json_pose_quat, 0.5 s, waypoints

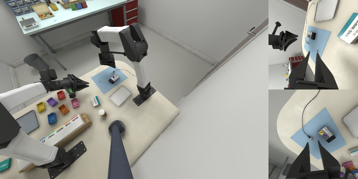R 377 -260 98, 1 8 -100, -89 46 3, 30. L 351 -14 101, -4 -87 -50, -6 50 -87, 22. Camera -111 -43 627, 37 -32 -87, -66 -75 0
{"right": {"position": [0.377, -0.260, 0.098], "rotation": [0.025, -0.518, 0.855, 0.033], "gripper": 0.030}, "left": {"position": [0.351, -0.014, 0.101], "rotation": [0.031, 0.016, -0.865, 0.501], "gripper": 0.022}}

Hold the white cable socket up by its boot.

{"right": {"position": [0.395, -0.256, 0.064], "rotation": [0.032, -0.654, 0.754, 0.048]}, "left": {"position": [0.361, -0.079, 0.093], "rotation": [0.033, 0.027, -0.796, 0.604]}}
